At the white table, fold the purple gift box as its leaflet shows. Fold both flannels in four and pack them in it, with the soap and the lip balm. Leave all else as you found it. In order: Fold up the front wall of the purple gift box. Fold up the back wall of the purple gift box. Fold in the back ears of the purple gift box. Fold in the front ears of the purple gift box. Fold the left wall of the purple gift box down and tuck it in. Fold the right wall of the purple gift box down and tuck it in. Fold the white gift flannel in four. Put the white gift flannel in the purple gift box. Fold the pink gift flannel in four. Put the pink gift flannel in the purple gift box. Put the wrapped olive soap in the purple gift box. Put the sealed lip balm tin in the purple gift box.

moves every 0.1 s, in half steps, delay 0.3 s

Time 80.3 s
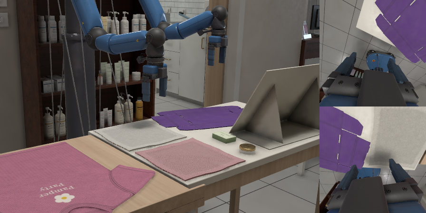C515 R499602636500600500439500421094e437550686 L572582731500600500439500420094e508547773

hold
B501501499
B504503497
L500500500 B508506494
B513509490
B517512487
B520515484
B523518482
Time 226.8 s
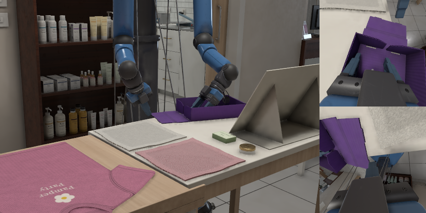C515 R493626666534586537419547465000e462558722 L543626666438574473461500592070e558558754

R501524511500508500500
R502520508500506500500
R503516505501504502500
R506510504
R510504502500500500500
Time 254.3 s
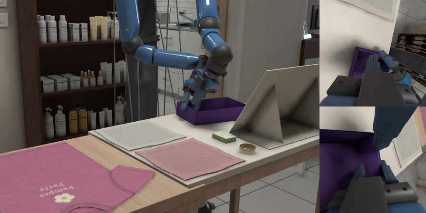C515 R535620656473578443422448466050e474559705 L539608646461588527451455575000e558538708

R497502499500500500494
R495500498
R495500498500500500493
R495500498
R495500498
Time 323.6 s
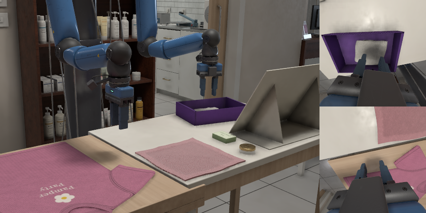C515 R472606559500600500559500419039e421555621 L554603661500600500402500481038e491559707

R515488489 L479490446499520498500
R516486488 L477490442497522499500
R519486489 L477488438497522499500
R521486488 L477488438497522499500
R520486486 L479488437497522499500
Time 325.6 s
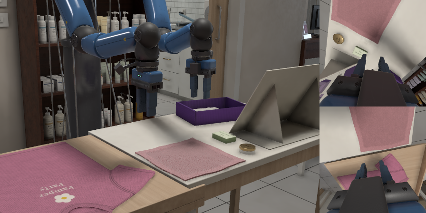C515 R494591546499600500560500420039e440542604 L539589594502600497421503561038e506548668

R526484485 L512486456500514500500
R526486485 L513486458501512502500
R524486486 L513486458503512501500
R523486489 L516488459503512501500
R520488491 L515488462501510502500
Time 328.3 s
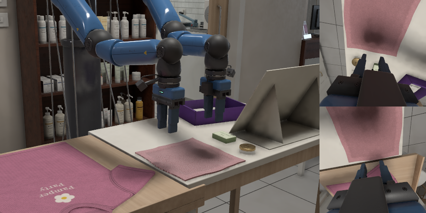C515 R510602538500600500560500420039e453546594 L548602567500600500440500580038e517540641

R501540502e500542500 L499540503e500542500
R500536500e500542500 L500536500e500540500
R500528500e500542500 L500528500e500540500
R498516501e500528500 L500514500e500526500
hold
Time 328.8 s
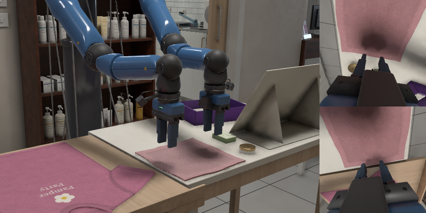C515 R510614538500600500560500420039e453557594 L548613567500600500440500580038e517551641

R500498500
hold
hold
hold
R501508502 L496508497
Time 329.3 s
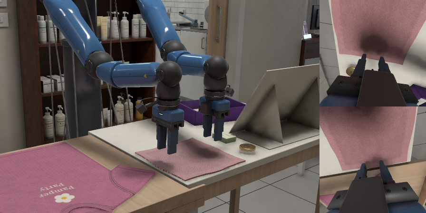C515 R510617538500600500560500420039e453563594 L548617567500600500440500580038e517557641

R501514502 L493516494
R504518503 L490518494
R504520503 L488520493
R504522503499502498500 L489522492
R504522503 L492524493
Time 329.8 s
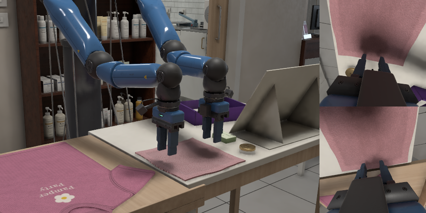C515 R510619538500600500560500420039e453563594 L547619566500600500440500580038e517557640

R504520503 L493520494501500502500
R503516501 L496516495
R502514499 L499514498
R500512500 L500512500
R500510500 L498510501
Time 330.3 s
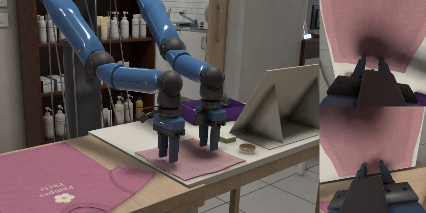C515 R511625539500600500559500420039e453563594 L544625564500600500440500580038e516553638

R500508500 L500510500
R498508501 L500510500500500500503
L500510500500500500503
R500510500 L500510500500500500503
L500510500500500500503
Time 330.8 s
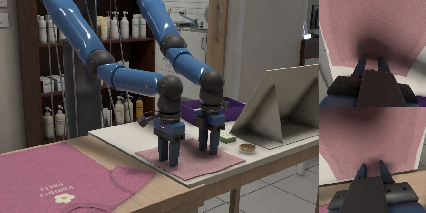C515 R511628539500600500560499420039e454562594 L544628564500600500440500580038e517551636

hold
hold
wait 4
R500508500503500501491 L498510501501500502490
L498508501501500502490
R498508501500500500500
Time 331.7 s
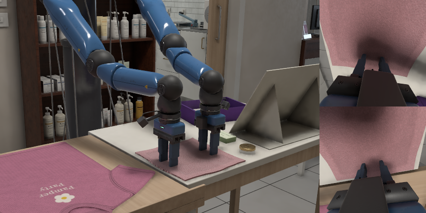C515 R511628539500600499560499420039e454562594 L544628564500600500440500580040e517550636

hold
hold
hold
R500508500503500501492 L501510502500500500493
hold
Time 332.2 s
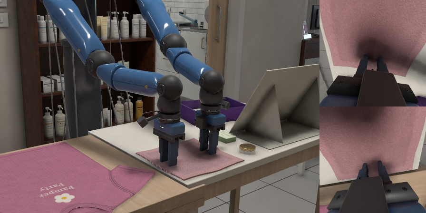C515 R511628539501600499560499420030e454562594 L544628564500600500440500580030e517551636

R500508500500500500500 L501508502
L501508502503500501504
hold
hold
hold
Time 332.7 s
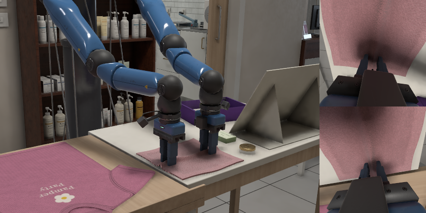C515 R511628539501600500559500420023e454562594 L544628564500600499440500580023e516551636

R498508501501500502492 L499508503500500500490
L499508503500500500490
L499508503500500500490
hold
hold
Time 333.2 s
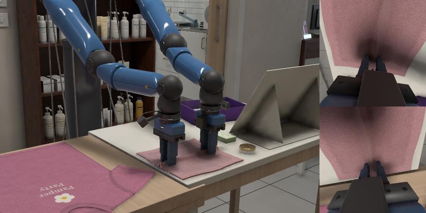C515 R511628539500600500559500420023e454562594 L544628564500600500440500580024e517551636

L501508502503500501500
R500508500502500499492 L501508502503500501493
R500508500502500499492 L501508502501500502493
L501508502500500500493
hold
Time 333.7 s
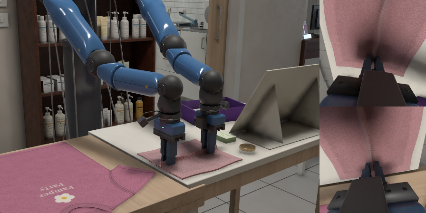C515 R511628539500600500559500420015e454562594 L544628564500600500440500580014e516551636

hold
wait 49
R500504500 L501504502
R500494500e499490503 L501494502e500486500
R500480500e499474503 L501480502e501468497
R500462500e500462500 L499462503e500460500
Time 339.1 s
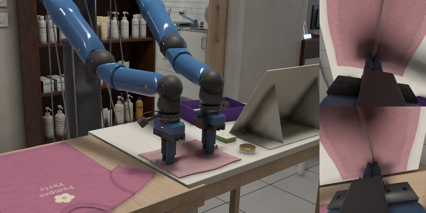C515 R511628539501600500559500420007e454562594 L544628564500600499440501580006e516551636

R498448501e498460501 L499448503e499462503
R498444501e498460501 L499446503e499462503
R498454501e500460500 L499454503e500460500
R500458500e500460500 L500458500e500458500
R500460500e500460500 L500460500e500458500
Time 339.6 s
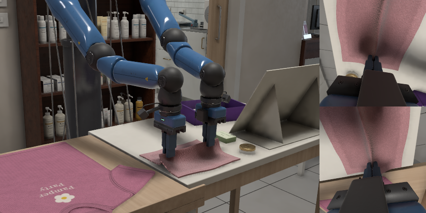C515 R511620539501600500559500420006e454554594 L544620564500600500440500580006e516544637

R500460500e500458500 L500458500e500458500
R500462500e500458500 L498460501e501456497
R500458500e500460500 L498458501e501456497
R498458501e500460500 L500460500e502458499
R498462501e500460500 L500462500e502458499
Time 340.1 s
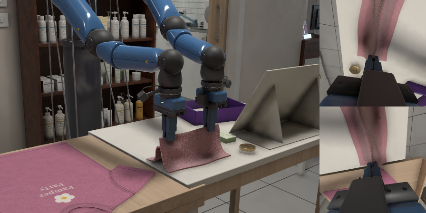C515 R511608539500600501559500420006e453543594 L544608564500600500440500580006e516533637

R500470500e500458500 L501468502e503452496
R500482500e502470499 L501482502e502464495
hold
L498500501
hold
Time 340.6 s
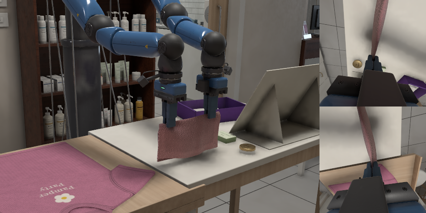C515 R511598539501600500559500420006e453531594 L544598564500600500440500580006e516521637

L500498500
hold
hold
hold
hold
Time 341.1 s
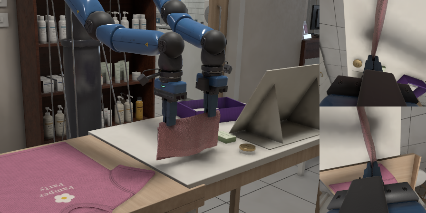C515 R511597539500600501559500420006e454530594 L544597564500600500440500580006e516520637

hold
hold
hold
hold
hold
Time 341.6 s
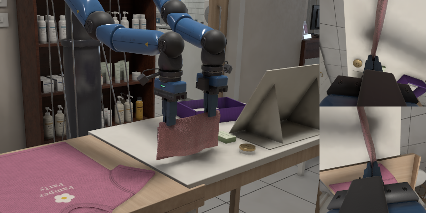C515 R511597539500600501559500420006e454530594 L544597564500600500440500580006e516520637

hold
hold
hold
hold
hold
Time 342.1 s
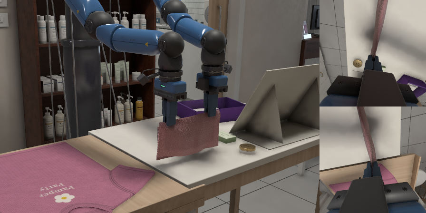C515 R511597539500600501559500420006e454530594 L544597564500600500440500580006e516520637

hold
R496500506497500499500 L497502504
R494504510 L494504510499500498500
R490508516497498499500 L490506516496500497500
R489506519494498496500 L489506519494500496500
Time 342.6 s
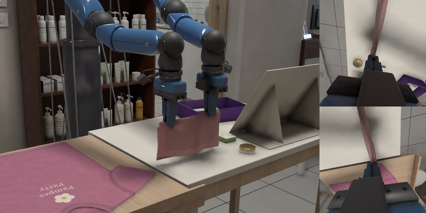C515 R511597539501600500559500420006e454530594 L544597564500600500440500580006e516520637

R486510522494500496500 L486508522494500496500
R484510523494500496500 L485510525495500494500
R484510523491500495500 L485510525495500494500
R484512523491500495500 L484512523493500494500
R483514524490500494500 L485512525491500495500
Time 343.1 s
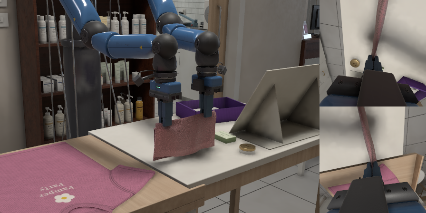C515 R508599543503600496560495420006e448538600 L541599569503600496440505580006e512531645

R483514526490500494500 L485514525490500494500
R482514528489500492500 L484514527489500492500
R482516528489500490500 L482516528489500490500
R481518529487500491500 L481518529486500489500
R481518529487500491500 L481518529486500489500
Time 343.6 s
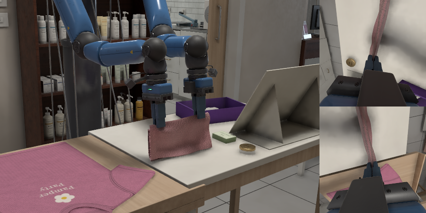C515 R503603550509599487559484421006e440548610 L537603575509599488441515579006e506544657

R481518529486500489500 L482518531486500489500
R481518529484500490500 L482518531484500490500
R479520530484500490500 L480520532484500490500
R480522532484500490500 L480520532486500489500
R480522532483500488500 L480520532485502487500
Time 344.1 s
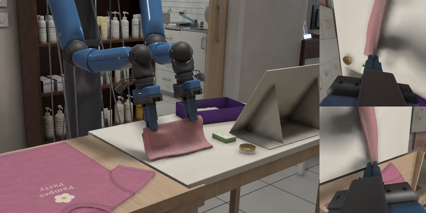C515 R498608558519595474557468424006e427557623 L532608583519595475443531576006e499554673

R478522533483500488500 L480522532483500488500
R479522530483500488500 L480522532483500488500
R479522530483500488500 L480522532483500488500
R479520530485498487500 L482520531484500490500
R482518526486498489500 L482518528486500489500
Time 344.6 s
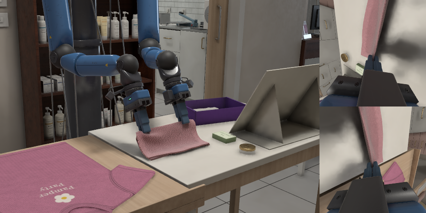C515 R492614567529587460553451430006e412561636 L526613592529588461448548570006e492560691

R483516526488500493500 L483516526487500491500
R483516524489500492500 L485516525489500492500
R483516524489500492500 L484514523489500492500
R483514524489500492500 L483514526489500492500
R484512523489500492500 L483514526490500494500
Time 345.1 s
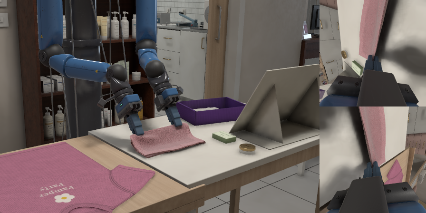C515 R487619574538578450547437438006e399562645 L521619600537578450453562563006e489562707

R483514521490500494500 L484512523490500494500
R483514521491500495500 L486512522490500494500
R485510520490500494500 L487510519492500493500
R488508517493500494500 L490508516493500494500
R491508513496500495500 L492508515494500496500
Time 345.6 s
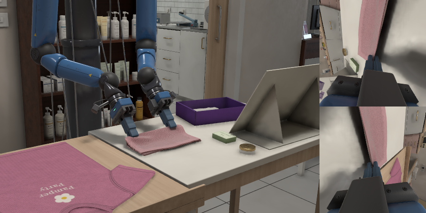C515 R482623581543570443543428445006e389561650 L516622606543570443458571556006e488562716

R492506511496500497500 L493506512496500497500
R494504505496502497500 L494504507496500497500
R496502502497502499500
hold
hold
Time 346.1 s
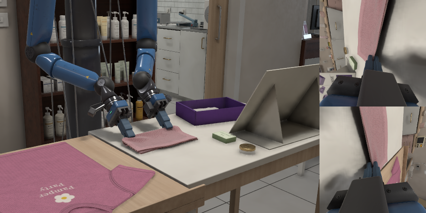C515 R480625585546565439539424449006e384560651 L513624610545565439461576552006e489561721

R498494501500500500508 L501496502500500500508
R498492501500500500515 L499494503500500500515
R497492504 L498492505
R495492504 L498492505500500500516
R494492507 L493492508501500502500
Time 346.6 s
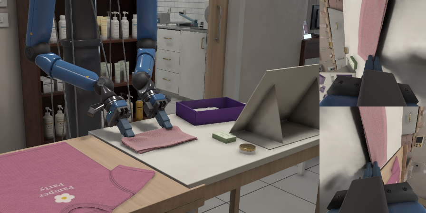C515 R479624585546564439539423449006e383559651 L513624610546564439461577552006e489561722

R492492511501500502500 L488490512
R489490514503500501500 L487488515504498503500
R486486518503500501503 L486486518504498505500
R488484517504500503500 L488486517505498506500
R491484513504500503504 L492486511503496507504
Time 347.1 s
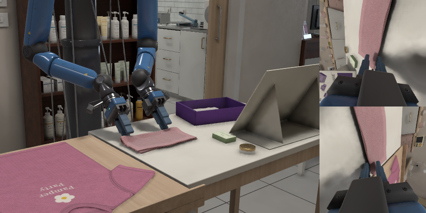C515 R478622587546565439539424449021e381559652 L511622613545565439460576552022e490561725

R491482509504500503500 L495486504502492510500
R491480504504500503500 L498486501503490512507
R488476499504500503500 L500484496504488513500
R485474496504500503503 L499484494502484514500
R482472495506500504500 L498484492503482516500
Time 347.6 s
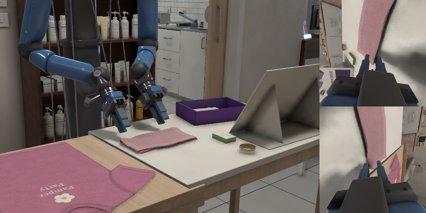C515 R474618591544568441541426446025e377557652 L509618616543571444452570553027e490560727

R480470494506500504500 L498484492505480520504
R478466491506500504500 L498482490504476522500
R477466489504500505504 L497484488505476524500
R477466489504500505500 L498484487507476523500
R478466486506500504500 L498486487507476523505
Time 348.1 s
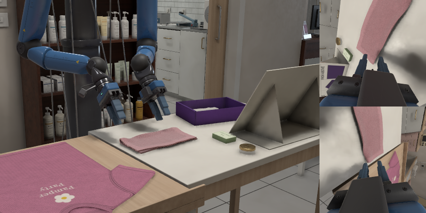C515 R470610589542572445543430443028e374556656 L508614614539579453433559545033e489561722

R478466486506500504500 L496490487504476522500
R478468486504500505503 L495492485504476522500
R478470486504500505500 L495494485504476522500
R481470487504500505500 L496496487506476522504
R483470488504500505500 L498498486506476517500
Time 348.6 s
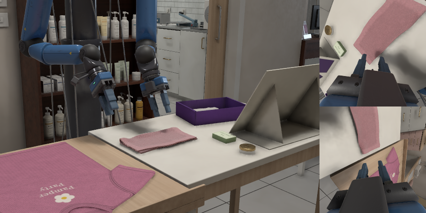C515 R463601586539576449546435439035e375555662 L507610610529589465413540529038e489562712

R482472486505502502500 L499502483506474513500
R482472484504502503500 L498504481505472511500
R483470484504500503500 L495504480508470512503
R483470484504500505500 L494504478508470512500
R482470482504500505503 L495504476506470513500
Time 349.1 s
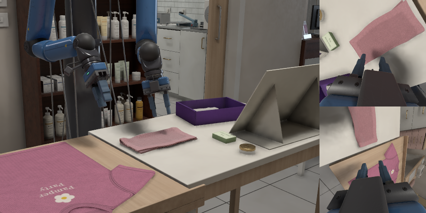C515 R458593582536580452548440436035e379556665 L507610606521595475403524508042e489562701

R483468479504500503500 L494506474506468513500
R482470482504500503500 L494506474508468512503
R484472481504500503500 L494506474508470512500
R484472481505500502500 L494506474506472513500
R484472481504500503500 L494506474505472511500
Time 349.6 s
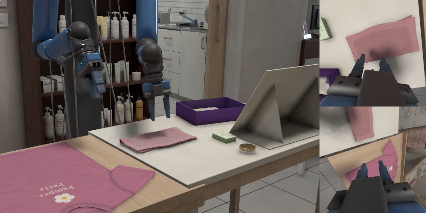C515 R453584577534583455550444434038e386558664 L505611599515598487403513480048e490560688

R486476485504500503500 L494506474505474511503
R488476484504502503500 L495506476505476511500
R490478485 L496506478504478509500
R491482486501500502500 L495506480503480507500
R490484489501500502500 L495506485503484507503
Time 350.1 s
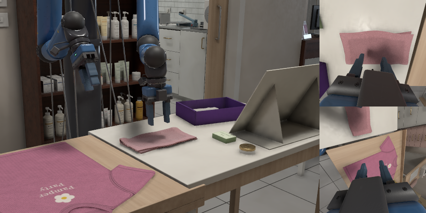C515 R449577572532585458552447432038e393560660 L504614592507600496411504455051e492556675

R492488493503500501500 L497504488503488505500
R497492493503500501500 L498502490502490504500
R498494496
hold
L500500500
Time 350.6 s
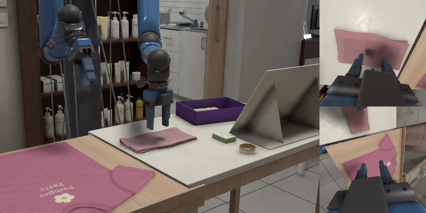C515 R447573569530586460552449431038e397561655 L503615587501600500419501441054e493552667

R500500500
L500500500
L500508500
L500516500
L502520499
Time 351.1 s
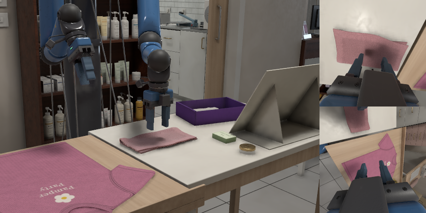C515 R447572568530586460552450431038e398561654 L503615587500600500420500440054e494551666

L503524501500498500500
L503524501
L502524499
L500522500
L500518500
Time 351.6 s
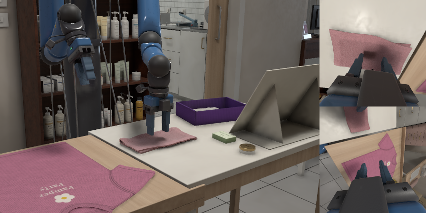C515 R447572568530586460552450431038e398561654 L503621587500600501420500440054e494551665

L500514500
L500512500
L500510500
L500508500
L501506502
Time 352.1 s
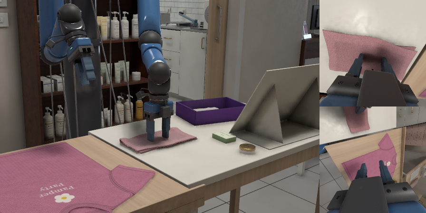C515 R447572568530586460552450431038e398561654 L503626587500600500420500440054e494550664

L501506502
hold
hold
L500506500500500500490
hold
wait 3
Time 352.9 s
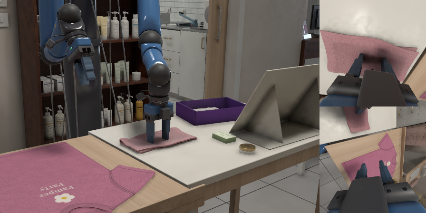C515 R447572568530586460552450431038e398561654 L503627587500600500420500440054e494550664

hold
L501506502500500500490
L501506502500500500490
hold
hold
L499504503502500499490
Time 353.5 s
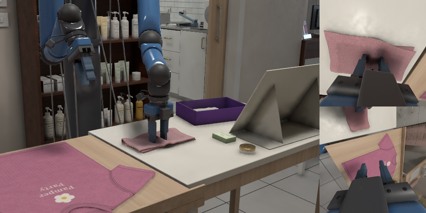C515 R447572568530586460552450431038e398561654 L503627586500600500420500440035e494550664

L499504503502500499490
L501506502501500502490
L501506502501500502490
hold
hold
hold
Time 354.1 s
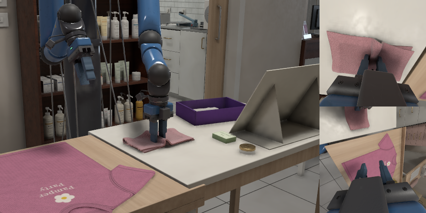C515 R447572568530586460552450431038e398561654 L503627586500600500420500440026e494550664

hold
L499504503500500500491
L499504503500500500491
L502504504500500500493
L502504504500500500493
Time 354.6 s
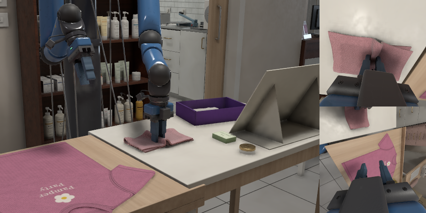C515 R447572568530586460552450431038e398561654 L503627587500600500420500440019e494550663

L502504504502500499494
L499504503502500499494
L499504503500500500494
hold
hold
